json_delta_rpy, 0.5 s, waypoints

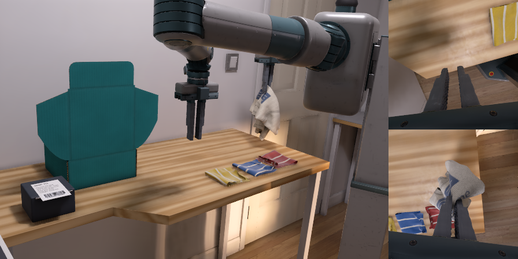R 387 -346 277, 0 0 -100, -64 -77 0, 6. L 398 301 208, 0 0 -100, -50 -87 0, 18. Base. Camera -129 1293 547, 45 -85 -27, -87 -48 6

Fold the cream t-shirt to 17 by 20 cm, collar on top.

{"right": {"position": {"x": 0.2, "y": 0.0, "z": -25.8}, "rotation": {"roll": -0.1, "pitch": 0.0, "yaw": -0.1}, "grip": 0.03}, "left": {"position": {"x": 0.3, "y": 0.4, "z": -26.3}, "rotation": {"roll": 0.1, "pitch": 0.0, "yaw": 0.0}}}
